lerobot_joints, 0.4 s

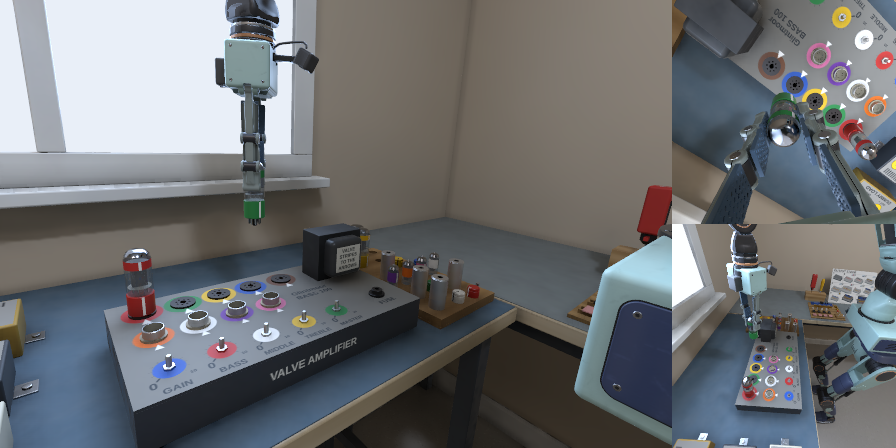R joints -5 35 15 87 -10 60 -32, 556 152 234, 0 0 -100, -82 57 0, 30. Torso joints 388. Base. Camera 51 382 297, 76 -60 -24, -61 -79 5
{"j1.pos": -5.3, "j2.pos": 34.6, "j3.pos": 15.5, "j4.pos": 86.7, "j5.pos": -9.8, "j6.pos": 60.0, "j7.pos": -32.1, "grip.pos": 22, "t1.pos": 387.9, "forward.pos": 0.0, "left.pos": 0.0, "turn_left.pos": 0.0}

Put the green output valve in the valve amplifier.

{"j1.pos": -16.4, "j2.pos": 40.2, "j3.pos": 15.0, "j4.pos": 81.2, "j5.pos": -10.3, "j6.pos": 60.1, "j7.pos": -18.2, "grip.pos": 13, "t1.pos": 387.9, "forward.pos": -0.1, "left.pos": 0.2, "turn_left.pos": 0.0}
